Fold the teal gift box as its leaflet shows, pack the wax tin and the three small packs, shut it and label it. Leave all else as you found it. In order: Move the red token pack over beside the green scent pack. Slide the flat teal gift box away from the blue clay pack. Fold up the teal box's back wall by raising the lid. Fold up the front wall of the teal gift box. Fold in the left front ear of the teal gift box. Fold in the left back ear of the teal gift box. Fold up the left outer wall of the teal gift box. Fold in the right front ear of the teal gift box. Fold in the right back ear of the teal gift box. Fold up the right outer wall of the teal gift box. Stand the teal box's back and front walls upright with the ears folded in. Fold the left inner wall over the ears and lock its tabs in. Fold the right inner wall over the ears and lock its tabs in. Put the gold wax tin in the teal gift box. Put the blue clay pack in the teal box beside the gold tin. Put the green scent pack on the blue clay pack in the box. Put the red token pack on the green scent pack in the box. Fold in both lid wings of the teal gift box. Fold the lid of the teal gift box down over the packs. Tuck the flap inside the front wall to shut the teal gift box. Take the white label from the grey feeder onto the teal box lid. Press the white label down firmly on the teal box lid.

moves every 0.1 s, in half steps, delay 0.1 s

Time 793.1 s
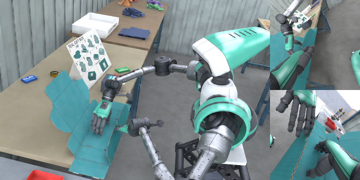C531 R487721521499600499470499405079t515500625i521593625m504594625r487595622l472595607e558661595 L522714481503600504531503405030t555396574i527356596m504346602r479354596l461376584e566667378

Rm500501500 L524520394511514490500r503501502
Rt501499500 L521534392510510489500r504501502l499501502
L519544391508508488500r503500499l498502502
L518548389508506488500l497504505
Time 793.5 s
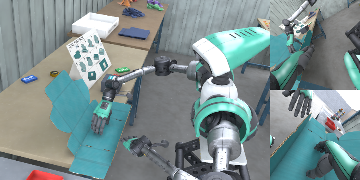C531 R487721521499600499470499405079t515500624i521593625m504595625r487595622l472595607e558661594 L527716463507599512521511403030t555396574i527356596m504346602r481355597l462373580e577649371

L515542405505506489500l497506508
Rm501500501 L506524445r500499498
Rt501499500 Lr500498497l501501501
Rm500500501 L499502497
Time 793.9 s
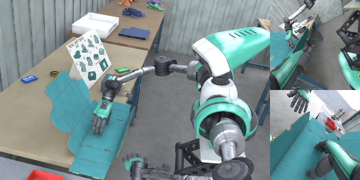C531 R487721521499600500470499405079t515500624i521593625m504594625r487595622l472595607e558661594 L531723446513598517517514403030t555396574i527356596m504346602r483357600l459378586e582637370

Lr500497497
hold
Lr500497497
Lr500498497
